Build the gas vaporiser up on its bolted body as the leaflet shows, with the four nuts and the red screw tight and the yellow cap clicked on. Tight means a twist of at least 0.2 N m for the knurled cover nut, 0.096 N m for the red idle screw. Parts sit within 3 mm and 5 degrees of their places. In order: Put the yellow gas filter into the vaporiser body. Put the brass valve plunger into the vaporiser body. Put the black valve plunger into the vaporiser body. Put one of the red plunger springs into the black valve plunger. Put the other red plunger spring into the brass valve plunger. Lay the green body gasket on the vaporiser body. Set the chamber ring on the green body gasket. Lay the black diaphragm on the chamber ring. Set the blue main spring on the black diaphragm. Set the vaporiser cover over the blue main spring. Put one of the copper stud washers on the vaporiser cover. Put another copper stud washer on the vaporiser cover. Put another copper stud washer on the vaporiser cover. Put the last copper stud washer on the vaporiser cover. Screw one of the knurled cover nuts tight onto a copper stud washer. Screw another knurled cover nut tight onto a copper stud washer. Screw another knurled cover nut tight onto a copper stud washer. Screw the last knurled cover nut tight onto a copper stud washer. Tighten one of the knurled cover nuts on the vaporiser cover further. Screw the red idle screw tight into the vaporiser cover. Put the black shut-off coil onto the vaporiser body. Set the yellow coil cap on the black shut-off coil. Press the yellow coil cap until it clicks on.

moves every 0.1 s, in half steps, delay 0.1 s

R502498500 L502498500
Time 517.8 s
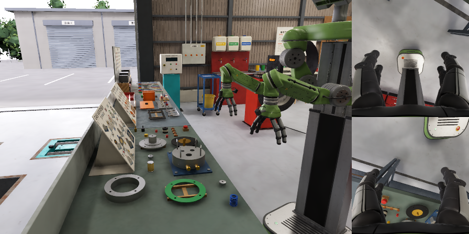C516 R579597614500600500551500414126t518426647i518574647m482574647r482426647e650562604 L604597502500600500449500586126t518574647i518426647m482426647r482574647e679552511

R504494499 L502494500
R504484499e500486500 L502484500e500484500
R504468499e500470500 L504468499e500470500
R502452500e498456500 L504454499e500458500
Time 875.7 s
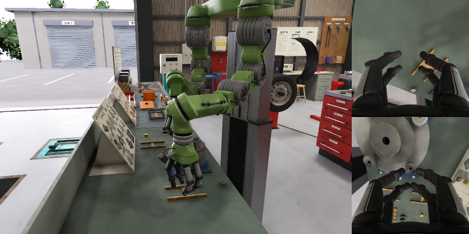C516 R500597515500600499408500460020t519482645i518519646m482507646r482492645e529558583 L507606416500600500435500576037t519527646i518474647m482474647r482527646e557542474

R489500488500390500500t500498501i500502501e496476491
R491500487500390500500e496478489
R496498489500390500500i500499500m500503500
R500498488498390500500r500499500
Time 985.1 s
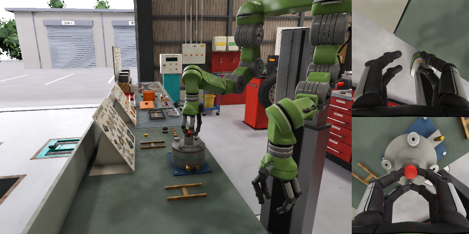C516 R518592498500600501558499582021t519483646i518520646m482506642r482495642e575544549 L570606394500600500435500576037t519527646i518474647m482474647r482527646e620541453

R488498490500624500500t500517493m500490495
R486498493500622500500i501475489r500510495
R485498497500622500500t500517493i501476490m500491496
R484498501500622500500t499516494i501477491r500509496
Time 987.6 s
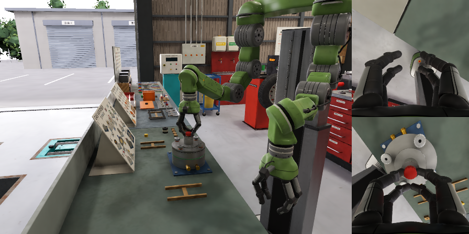C516 R516592505500600500403500526021t518482647i518519646m482506642r482494642e573555550 L571606394500600500435500576037t519527646i518474647m482474647r482527646e620541453

Rt500499500i500501500m500501500r500499500
R503496504t500499500i500501500m500501500r500499500
R501494504500492500500t500499500i500502500m500502500r500498500
R495496503500456500500t500498500i500502500m500502500r500498500
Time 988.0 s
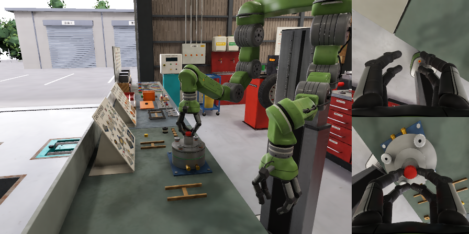C516 R516591505500600500403500525026t518480647i518521647m482508643r482493643e573555550 L570606394500600500435500576037t519527646i518474647m482474647r482527646e620541453

R488498502500414500500t500495500i500505500m500508501r500492501
R486500501500392500500t500495499i500504499m500512502r500487502
R485500497498388500500t500498500i500502500m500512503r500487503
R484500493498388500500m500509503r500491503
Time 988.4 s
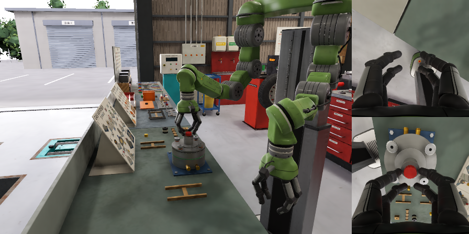C516 R514591505500600500406500466034t518475647i518525647m482517644r482483644e572553550 L570606394500600500435500576037t519527646i518474647m482474647r482527646e620541453

R488500490500388500500r500494502
R492498489500388502500m500503501
R493498487498388500500r500498500
R497500486498388500500e495476493
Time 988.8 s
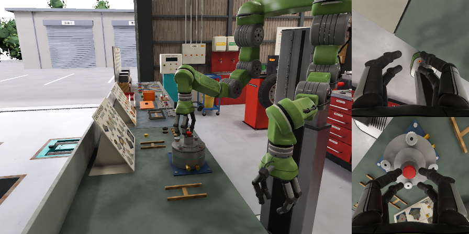C516 R511591502500600500459500409034t518475647i518525647m482524647r482476647e570549548 L570606394500600500435500576037t519527646i518474647m482474647r482527646e620541453

R499500486500388500500m500501500
R504500487500388502500
R507500486500388500500
R512500487500388500500
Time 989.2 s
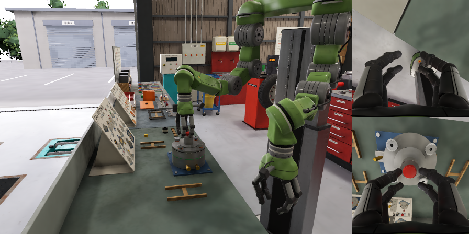C516 R511592499500600500537500407034t518475647i518525647m482525647r482475647e569545547 L570606394500600500435500576037t519527646i518474647m482474647r482527646e620541453

R512498489498396500500
R509498494498434500500
R504498499500472500500
hold
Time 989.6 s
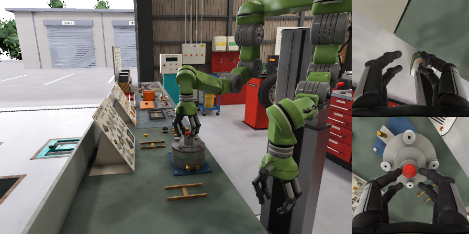C516 R513592497500600500583500444034t518475647i518525647m482525647r482475647e570543547 L570606394500600500435500576037t519527646i518474647m482474647r482527646e620541453

hold
R500500502500504500500t501504500i500496500m500497500r500503500
R500500502500506500500t501506500i500494500m500495500r500505500
Rt500506500i500494500m500495500r500505500
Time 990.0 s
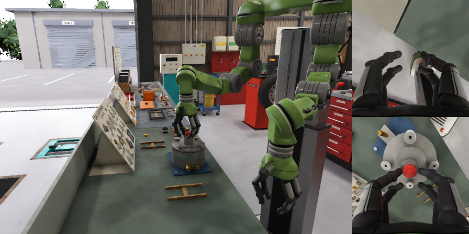C516 R512592497500600500582500443030t518477647i518523647m482524647r482476647e570543546 L570606394500600500435500576037t519527646i518474647m482474647r482527646e620541453

R501498504498504500500t500502499i500494499m500495500r500505500
R501498504498506500500i500499499m500495500r500505500
R501498504500514500500t500506498i500493498m500496499r500504499
R497498507500548500500t500515495i500481493m500486494r500515494
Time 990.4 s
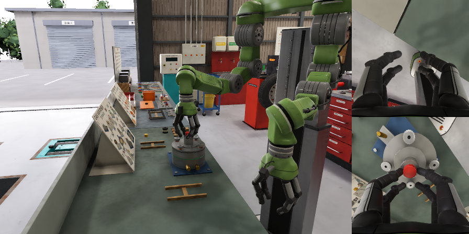C516 R512592497500600500580500440026t518479647i518522647m482517647r482483647e570543547 L570606394500600500435500576037t519527646i518474647m482474647r482527646e620541453

R492500512500586500500t500524490i500468485m500474486r500526486
R493500516500608500500t500528487i500465481m500471484r500529484
R498498519500614500500t500526488i500467483m500482490r500518490
R502498518500614500500t500524489i500469485m500485492r500515492
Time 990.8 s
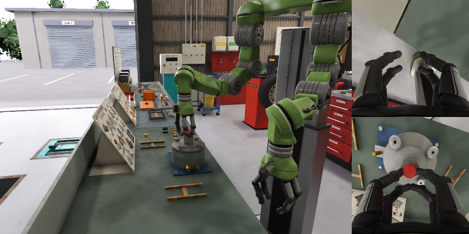C516 R511592499500600500532500405020t518482647i518518646m482505641r482495641e569545547 L570606394500600500435500576037t519527646i518474647m482474647r482527646e620541453

R504498518500614500500t500522490i500471486m500487493r500513493
R507498517500614500500t501521491i500473487m500488494r500511494e503512505
R509498515500608500500t501520491i500474488m500489495r500510495e504508509
R510500508500570498500t502519492i500475489m500490496e503504505
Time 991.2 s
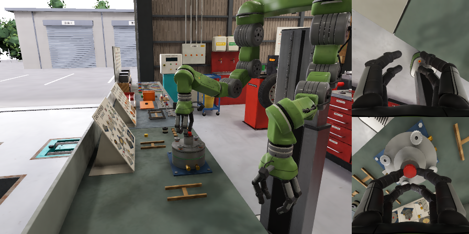C516 R511592503500600500446500416017t517483646i518516646m482504641r482495641e571549549 L570606394500600500435500576037t519527646i518474647m482474647r482527646e620541453

R507500503500530500500t502517493i499478491m500493497r500508497e500502502
Rt502516493i499479491r500507497
Rt502516494i499480492m500494497r500506497
Rt501512496i499485495m500495498r500505498
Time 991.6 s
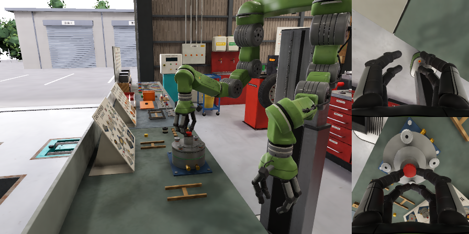C516 R511592504499600500436500423020t516481647i518518646m482506642r482494642e571549549 L570606394500600500435500576037t519527646i518474647m482474647r482527646e620541453

Rt501504498i500494498m500498499r500502499
Rt501500500i500499500m500501500r500499500
R506500499500498498500t501500500i500501500
R504496501t500499500i500501500m500501500r500499500
R500474510500496500500t500499499i500502500m500502500r500498500
R495454527500492500500t501496499i500505500m500508501r500492501
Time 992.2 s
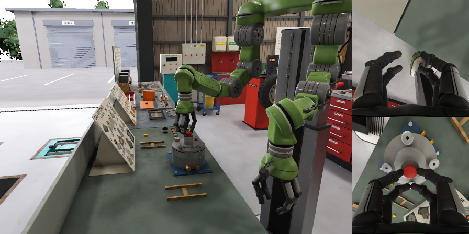C516 R512591504500600500437500423025t516479647i518521647m482508642r482492642e571549549 L570606394500600500435500576037t519527646i518474647m482474647r482527646e620541453

R486468562500472500500t501494500i500508500m500514503r500486503
R478502596500450500500t502496500i500505500m500514503r500486503e512486538
R473524611500438500500i500502500m500511503r500489503
R472528614500436500500
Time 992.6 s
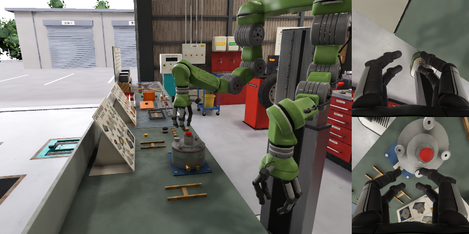C516 R508587518500600499457500410037t518474647i518527647m482521645r482479645e572545554 L571606394500600500435500576037t519527646i518474647m482474647r482527646e620541453

R470530614502436502500m500504501r500496501
R471530612502436502500
R473530611502436502500
R473530611502438500500
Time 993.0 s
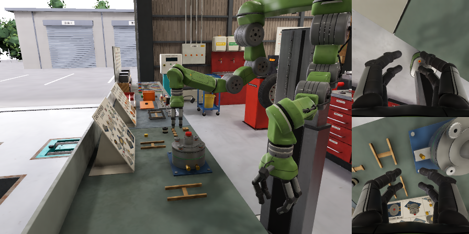C516 R502593541500600499502499400037t518474646i518527647m482526646r482474647e575546561 L570606394500600500435500576037t519527646i518474647m482474647r482527646e620541453

R473530611502438500500
R471528612500436502500
R473530611500436502500
R474530613502436502500
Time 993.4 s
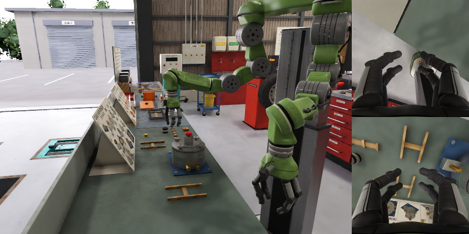C516 R496600563501600499545499411037t518474646i518527647m482526646r482474647e573545567 L570606394500600500435500576037t519527646i518474647m482474647r482527646e620541453

R471528612502436502500
R471528612502436502500
R471528612502436502500
R473528611502436502500
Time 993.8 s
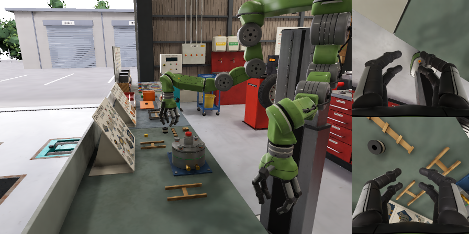C516 R490606586501600499580499440037t518474646i518527647m482526646r482474647e567544572 L570606394500600500435500576037t519527646i518474647m482474647r482527646e620541453

R473528609500438502500
R473530601500440502500
R480534575503454504500
R491534545503468504500
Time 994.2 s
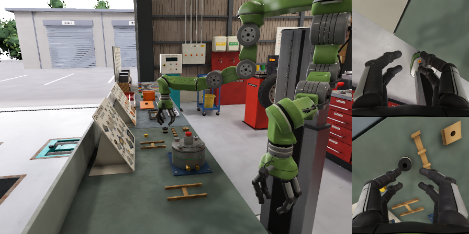C516 R484613608501600499598499479037t518474646i518527647m482526646r482474647e557542581 L570606394500600500435500576037t519527646i518474647m482474647r482527646e620541453

R497522517502484502500
hold
hold
R502498500
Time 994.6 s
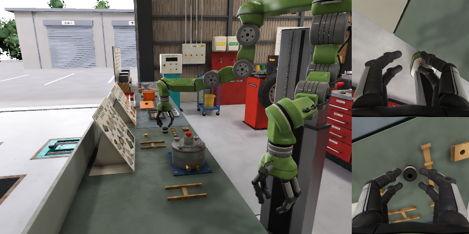C516 R483617611501600500599499489037t518474646i518527647m482526646r482474647e554542584 L570606394500600500435500576037t519527646i518474647m482474647r482527646e620541453

R502500502t500502500i500497500m500498500r500503500
R500514502t500505499i500492498m500493498r500507498
R502528500t500501500i500498500m500498500r500502500
R502530500t500505499i500492498m500492498r500508498
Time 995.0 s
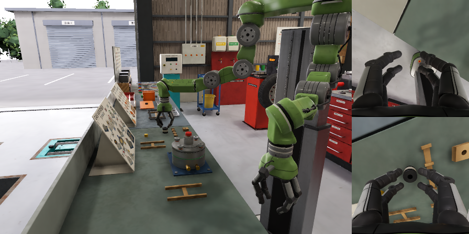C516 R483619611500600500599500488029t518477646i518522646m482523646r482478646e554542584 L570606394500600500435500576037t519527646i518474647m482474647r482527646e620541453

R502522500500500502500t500499501i500502501m500502501r500498501
R502512500m500502501
hold
hold
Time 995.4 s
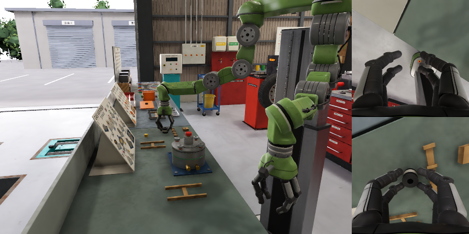C516 R483623611500600500599500488030t518477647i518523646m482523646r482477646e554544584 L570606394500600500435500576037t519527646i518474647m482474647r482527646e620541453

hold
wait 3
R502498498
hold
hold
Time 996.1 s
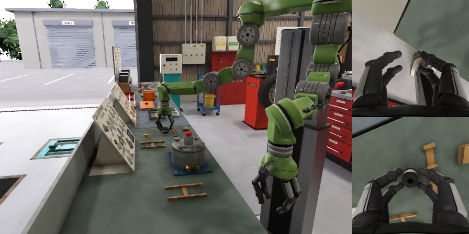C516 R483623611500600500599500489031t518476647i518524647m482523647r482476647e554544584 L570606394500600500435500576037t519527646i518474647m482474647r482527646e620541453

hold
Rt500506500i500495500m500495500r500505500
hold
Rt500506500i500495500m500495500r500505500
Rt500506500i500495500m500495500r500505500
Rt500506500i500495500m500495500r500505500
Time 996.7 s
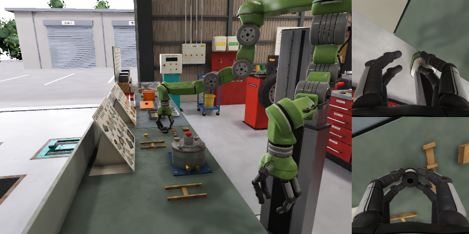C516 R483623611500600500599500489021t518482647i518519647m482519647r482481647e554544584 L570606394500600500435500576037t519527646i518474647m482474647r482527646e620541453

Rt500501500i500495500m500495500r500505500
Ri500499500m500500499r500505500
Rt500506498i500494498m500494498r500505498
Rt500514495i500485494m500485494r500514494
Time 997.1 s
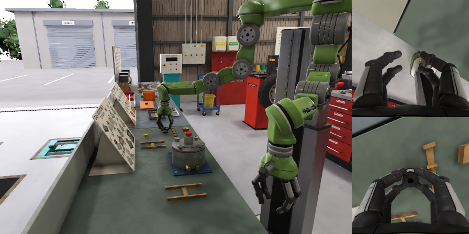C516 R483623611500600500599500489016t518484647i518516647m482517647r482484647e554544584 L570606394500600500435500576037t519527646i518474647m482474647r482527646e620541453

Rt500518492i500478490m500477490r500520490
R502488500i500478490r500520491
R504470499m500478490
R511460485i500478490m500478490r500520491
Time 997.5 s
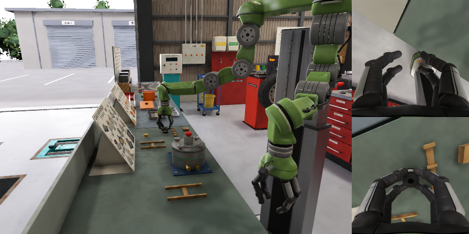C516 R483622611500600500599500489010t519488646i518514646m482515646r482487646e555544584 L570606394500600500435500576037t519527646i518474647m482474647r482527646e620541453

R525460460i500478489
R535468442t499516492i500476488m500476488r500522489
R538472437
R531482451i500477489m500476489e532496477
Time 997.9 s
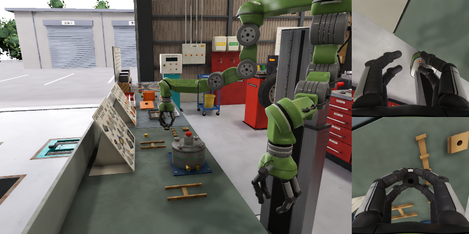C516 R487615605499600500599501489009t519488646i518514646m482514646r482487646e561544580 L570606394501600500435500576037t519527646i518474647m482474647r482527646e620541453

R516490476
R505498495
hold
hold
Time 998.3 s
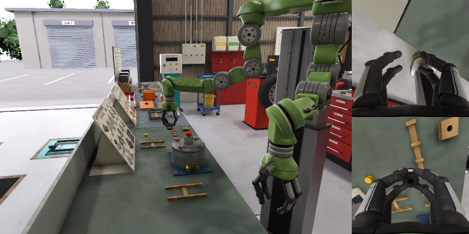C516 R491613598499600500599501489009t519488646i518513646m482514646r482487646e565544577 L571606394500600500435500576037t519527646i518474647m482474647r482527646e620541453

hold
hold
B503492500
B509479500
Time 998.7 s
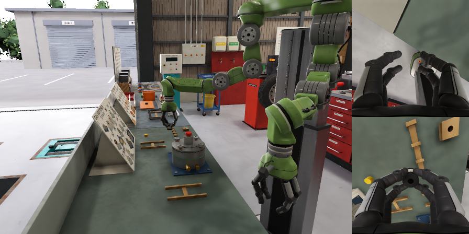C516 R491613598500600500599500488009t519488646i518513646m482514646r482487646e565544577 L570606394500600500435500576037t519527646i518474647m482474647r482527646e620541453

R498500502 B515464500
B519454500
B521449500
B520451500
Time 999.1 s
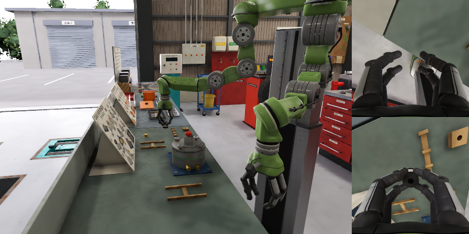C516 R481612606499600501599501489009t519488646i518513646m482514646r482487646e554544585 L561606402500600501435499576037t519527646i518474647m482474647r482527646e609541461

B517459500
B511473500
B505488500
hold
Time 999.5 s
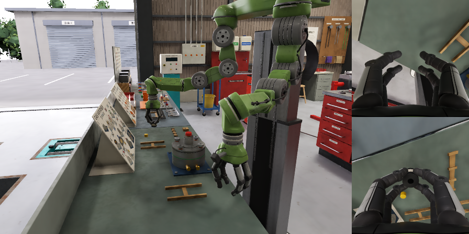C516 R464615619501600499599499488009t519488646i518513646m482514646r482487646e540544596 L543605415501600500435501576037t519527646i518474647m482474647r482527646e595541473

hold
hold
hold
hold
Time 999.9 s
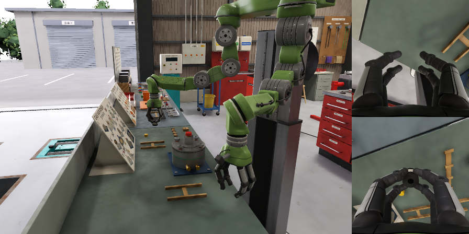C516 R467612617499600500599501489009t519488646i518513646m482514646r482487646e540544596 L546606413500600501435499576037t519527646i518474647m482474647r482527646e595541473

hold
hold
hold
hold
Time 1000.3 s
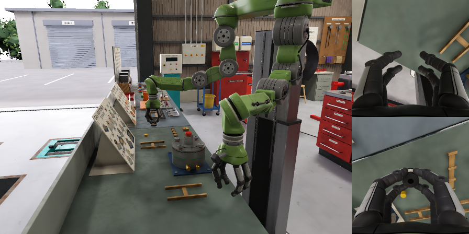C516 R464614619500600500599500488009t519488646i518513646m482514646r482487646e539544597 L544606415501600500435500576037t519527646i518474647m482474647r482527646e594541473

hold
R517488470
R529482441500498500500
R543480418
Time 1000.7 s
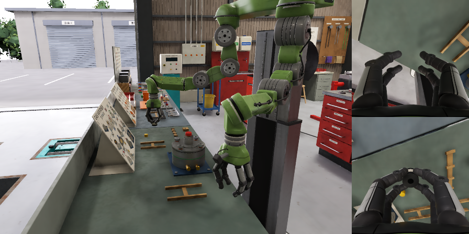C516 R466612616500600500599500489009t519488646i518513646m482514646r482487646e541544596 L545606414500600500435500576037t519527646i518474647m482474647r482527646e594541473

R547480409500496500500
R548478403
R541478400498496498500
R529480398
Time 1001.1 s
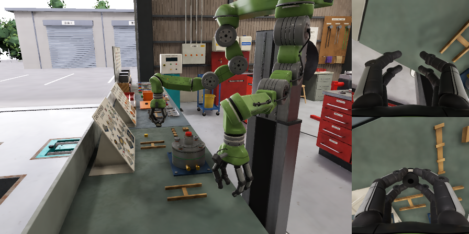C516 R475608598499600501600501491009t519488646i518513646m482514646r482487646e552545590 L545606414500600500435500576037t519527646i518474647m482474647r482527646e594541473

R518480396498498498500
R512480396498496498500
R511480394
R518480395498498500500
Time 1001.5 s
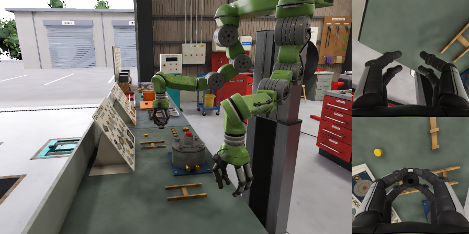C516 R479604577500600500600500493009t519488646i518513646m482514646r482487646e556545586 L545606414500600500435500576037t519527646i518474647m482474647r482527646e594541473

R524480395498498500500
R531480398498496500500e496490482
R535480399 L502498502
R544482402498496498500
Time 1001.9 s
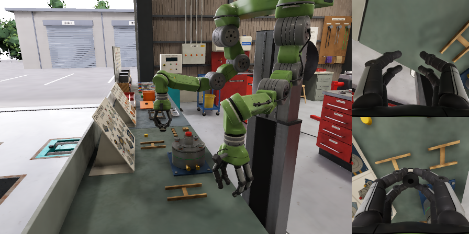C516 R484601555499600500600501495009t519488646i518513646m482514646r482487646e556544583 L545606414500600500435500576037t519527646i518474647m482474647r482527646e594541473

R548482405
R561482417500496500500
R576482430
R588484448498496498500
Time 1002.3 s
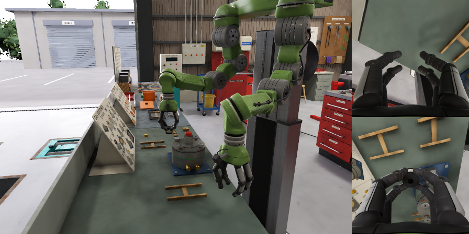C516 R496597534499600501600501498009t519488646i518513646m482514646r482487646e559543579 L544606414501600500435500576037t519527646i518474647m482474647r482527646e594541473

R589490466
R566506481498498498500
R535522491
R512522498
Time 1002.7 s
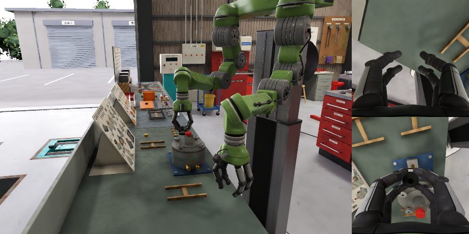C516 R510596527499600500600501499009t519488646i518513646m482514646r482487646e564544582 L545606414500600500435500576037t519527646i518474647m482474647r482527646e594541473

hold
hold
hold
hold
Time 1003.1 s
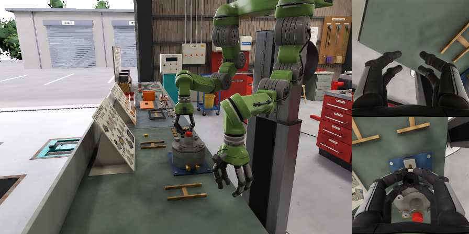C516 R511599527500600500600500499009t519488646i518513646m482514646r482487646e564545582 L544606414500600500435500576037t519527646i518474647m482474647r482527646e594541473

hold
R503498504
R501498506
hold
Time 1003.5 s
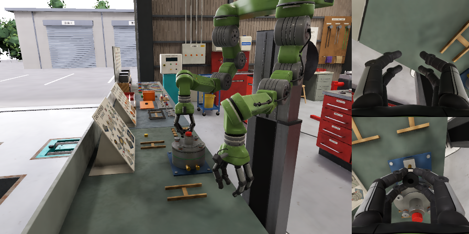C516 R511599527500600500600500499009t519488646i518513646m482514646r482487646e565545583 L545606414500600500435500576037t519527646i518474647m482474647r482527646e594541473

hold
hold
R501506504
R499512504
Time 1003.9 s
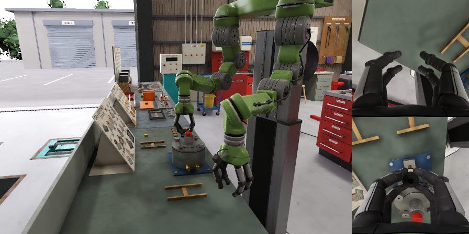C516 R511599527500600500600500499009t519488646i518513646m482514646r482487646e565545583 L545606414500600500435500576037t519527646i518474647m482474647r482527646e594541473

R499512504
R500506502
R500508502
R500510502
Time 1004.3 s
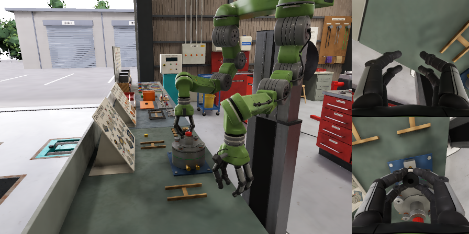C516 R511602528500600500600500499009t519488646i518513646m482514646r482487646e565546583 L545606414500600500435500576037t519527646i518474647m482474647r482527646e594541473

R503516504
R502520502
R502522502
R500522502
